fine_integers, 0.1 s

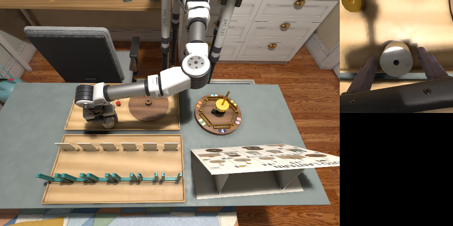R 713 -270 838, -13 -6 -99, -45 89 0, 71. Base. Camera 995 74 1509, -50 -10 -86, -24 97 2
71337,-26987,83751,6982,-29217,429,7060,0,0,0

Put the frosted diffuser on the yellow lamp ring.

71334,-26987,83778,6977,-29225,415,3060,-8,3,1
